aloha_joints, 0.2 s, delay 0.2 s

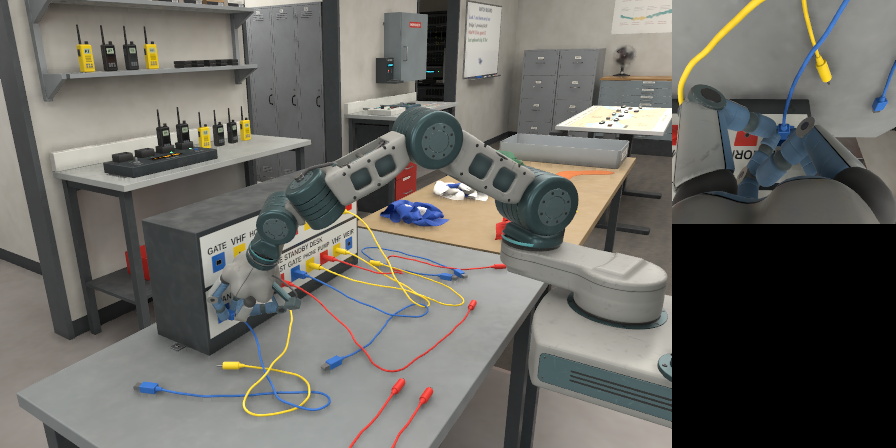R joints 12 -63 52 72 28 33 -15, 686 309 79, 51 -1 -86, 61 71 35, 25, tips 0 -25 127, -23 0 99, 0 20 156, -20 0 156. Torso joints 585. Base. Camera -7 963 571, 54 -78 -31, -83 -56 -2
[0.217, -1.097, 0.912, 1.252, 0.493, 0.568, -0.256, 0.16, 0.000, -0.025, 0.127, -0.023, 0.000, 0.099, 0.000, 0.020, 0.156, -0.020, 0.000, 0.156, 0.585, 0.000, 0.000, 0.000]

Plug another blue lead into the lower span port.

[0.222, -1.104, 0.908, 1.261, 0.500, 0.557, -0.243, 0.06, 0.000, -0.025, 0.127, -0.023, 0.000, 0.098, 0.000, -0.001, 0.145, 0.000, 0.000, 0.146, 0.585, 0.000, 0.000, -0.002]
